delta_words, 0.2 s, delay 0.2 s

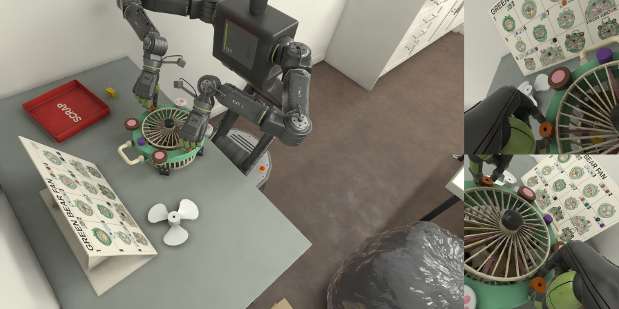R -203 830 829, 0 100 1, -28 1 -96, 10, tips 18 29 125, 15 64 126, 7 44 66, -10 40 59, -21 40 54. L -52 826 656, -1 100 1, 40 0 92, 10, tips 11 -30 124, 15 -65 126, 7 -44 65, -9 -40 58, -22 -40 53. Base. Camera 962, 9 79 60, 99 -12 0

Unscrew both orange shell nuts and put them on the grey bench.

R near 1 cw 36 open 3t498500500i500501500m499500505r500500504l500500504 L left 1 cw 36 open 2t502500501i500500500m499500505r499500504l501501504 B500500500
